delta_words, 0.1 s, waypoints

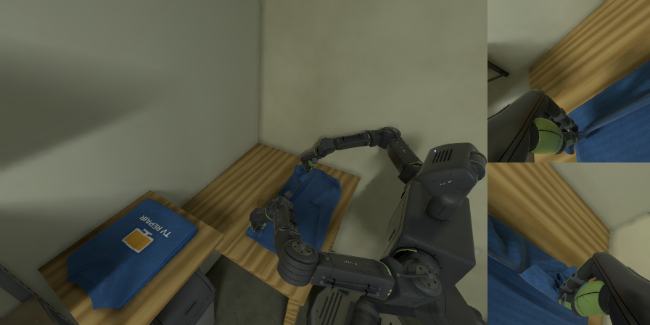R 343 843 1027, 18 98 4, -76 11 65, 0, tips 16 40 125, 22 52 126, 8 50 127, -13 47 122, -27 49 109. L 55 871 670, 2 100 -3, 83 -3 -56, 0, tips 15 -39 125, 21 -52 126, 2 -49 126, -13 -47 121, -28 -49 109. Base. Camera 1745, -1 60 80, 100 2 0

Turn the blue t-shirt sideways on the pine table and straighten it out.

R right 17 down 41 near 13 tipaway 0t503533484i498480491m497488494r500500500l500500500 L right 13 down 27 near 8 tipaway 1 tipleft 1t504467484i499520491m503509494r500500500l500499500 B500500500
